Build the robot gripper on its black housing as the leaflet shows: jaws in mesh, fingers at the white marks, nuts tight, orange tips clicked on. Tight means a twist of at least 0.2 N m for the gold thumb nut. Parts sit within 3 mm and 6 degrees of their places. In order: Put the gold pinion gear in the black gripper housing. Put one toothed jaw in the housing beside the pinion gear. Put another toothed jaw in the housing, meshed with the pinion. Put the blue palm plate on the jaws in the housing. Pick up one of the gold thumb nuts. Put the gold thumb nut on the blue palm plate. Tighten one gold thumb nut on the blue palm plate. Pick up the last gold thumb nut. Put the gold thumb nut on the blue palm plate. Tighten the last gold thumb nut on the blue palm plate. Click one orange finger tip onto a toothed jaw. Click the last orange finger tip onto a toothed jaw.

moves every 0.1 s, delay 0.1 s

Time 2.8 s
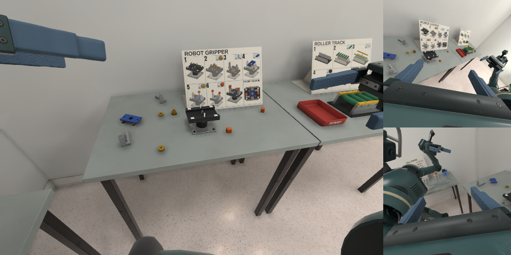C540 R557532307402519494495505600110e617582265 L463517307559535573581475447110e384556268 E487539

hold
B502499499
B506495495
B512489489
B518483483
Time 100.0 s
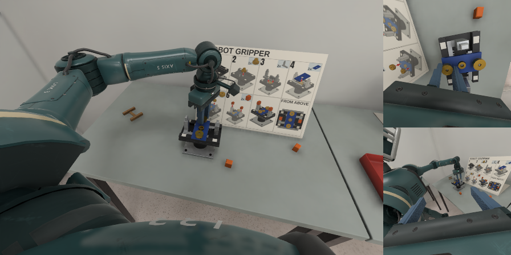C545 R596530243427519566568505573110e608580171 L510597358501600500434500425024e438547340 E533545

L500499500500558500500e499496500
L500499500500557500500
L500499500500557500500
L500499500500558500500
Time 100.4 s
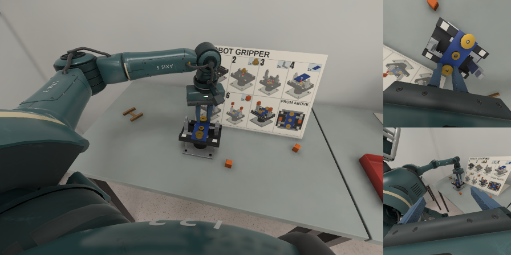C545 R596531243427519566568505573110e608581171 L510598358501600500401501488024e437546340 E533545

L500499500500558500500
L500499500500557500500
L500499500500553500500
L500499500500533500500
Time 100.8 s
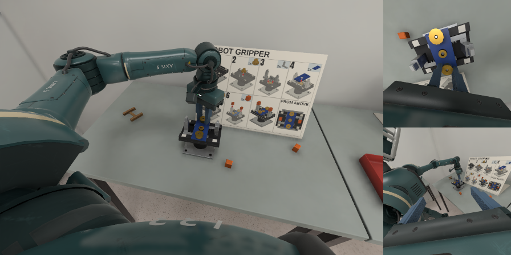C545 R596531243427519566568505573110e608581171 L510598358501600499432501573024e437546340 E533545

L500499500500513500500
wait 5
L500498500
hold
hold
L500498500500496500510
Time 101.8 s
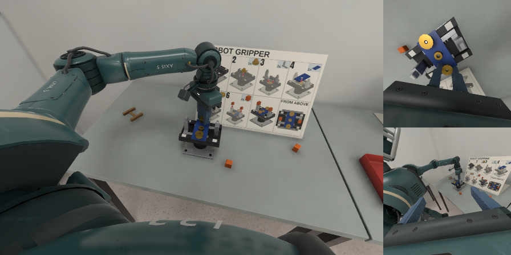C545 R596531243427519566568505573110e608581171 L510598358501600499448501585024e437546340 E533545

L500498500500488500507
L500499500500470500500
L500501500500454500500e499499500
L500501499500446500500
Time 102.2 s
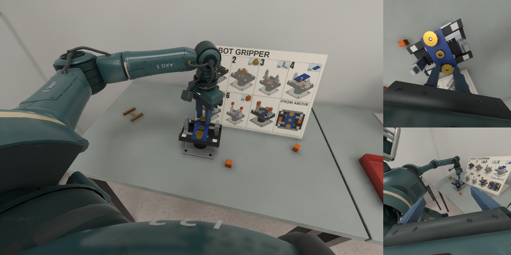C545 R596531243427519566568505573110e608581171 L510597358501600499437501578031e437546340 E533545

L500500499500443500500
L500500500500442500500
L500501500500442500500
L500501500500443500500
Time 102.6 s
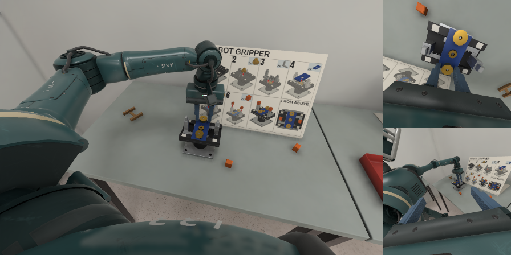C545 R596530243427519566568505573110e608580171 L510597358501600500400501500031e438546340 E533545

L500500500500443500500e499498500
L500500500500444500500
L500500500500443500500
L500500500500443500500
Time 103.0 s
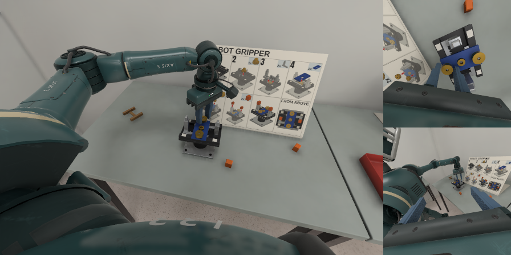C545 R596530243427519566568505573110e608580171 L510597358500600500433500426031e438545340 E533545

L500500500500442500500
L500500500501443500500
L500500500501443500500
L500500500500443500500
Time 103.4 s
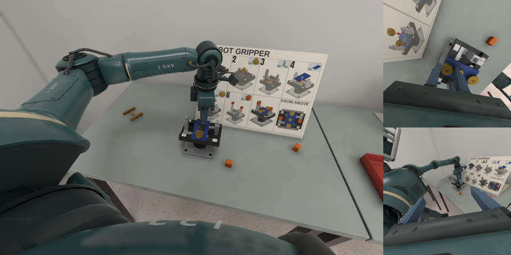C545 R596530243427519566568505573110e608580171 L510597358500600500511500401031e438547340 E533545

L500500500500443500500e500499500
L500500500500443500500
L500500500500444500500
L500500500500443500500
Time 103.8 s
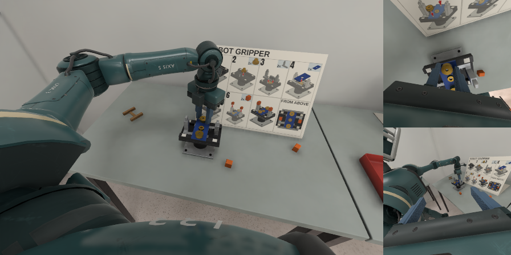C545 R596531243427519566568505573110e608580171 L510597358500600499574500433031e438547340 E533545

L500500500501443500500
L500500500501443500500
L500500499500443500500
L500500500500444500500e499499500
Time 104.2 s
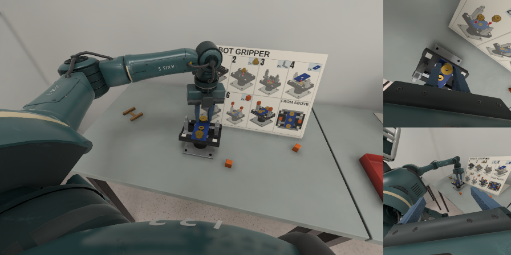C545 R596531243427519566568505573110e608581171 L510597358500600499600500510031e438549340 E533545

L500500500500443500500
L500500500500443500500
L500500500500447500469
L500500500500471500500
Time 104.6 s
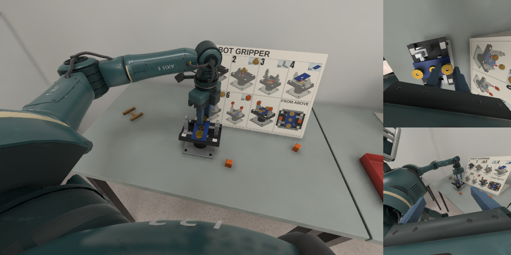C545 R596530243427519566568505573110e608580171 L510597358500600499551501586031e438549340 E533545

L500500500500498500500
L500500500500527500500
L500500500500547500500
L500500500500556500500
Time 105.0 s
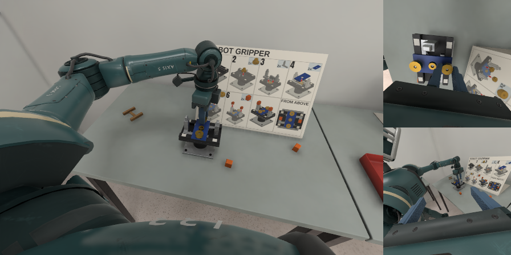C545 R596530243427519566568505573110e608580171 L510597358500600499542501591024e438549340 E533545

L500500500499556500500
L500500500500556500500
L500500500500557500500
L500500500500557500500
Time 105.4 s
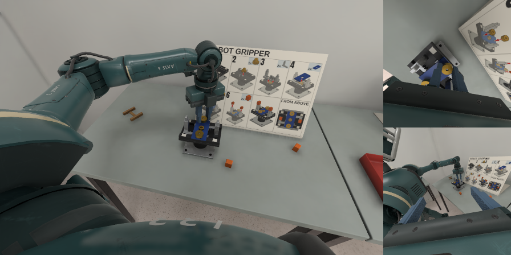C545 R596530243427519566568505573110e608580171 L510597358500600499595500531024e438549340 E533545

L500500500500558500500e501494501
L500500500500557500500
L500500500500557500500
L500500500500557500500
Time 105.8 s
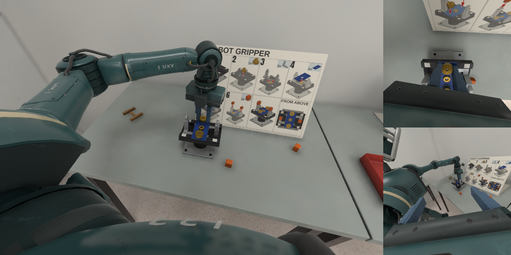C545 R596530243427519566568505573110e608580171 L510597358500600499587500450024e438547340 E533545

L500500500500557500500
L500500500500557500500
L500500500500557500500
L500500500500557500500
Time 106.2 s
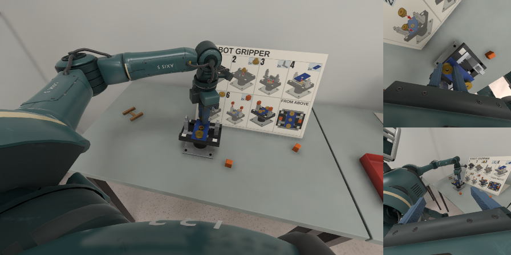C545 R596530243427519566568505573110e608580171 L510597358500600500521500402024e438547340 E533545

L500500500500557500500
L501500500500557500500
L501500500500557500500
L500500500500557500500
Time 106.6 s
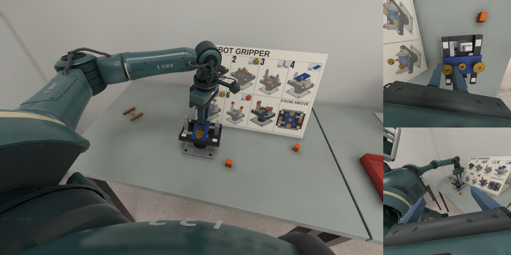C545 R596530243427519566568505573110e608580171 L510597358501600500442500419024e438546340 E533545

L500499500500558500500
L500499500500557500500e499496500
L500499500500557500500
L500499500500557500500
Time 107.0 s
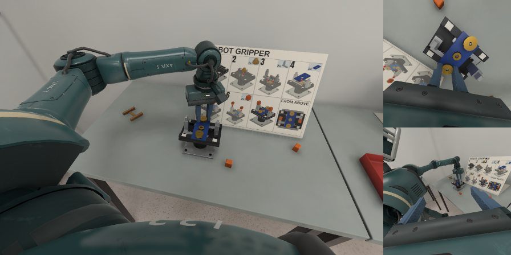C545 R596530243427519566568505573110e608580171 L510597358501600500402501478024e437546340 E533545

L500499500500557500500
L500499499500557500500
L500499499500553500500
L500499500500534500500
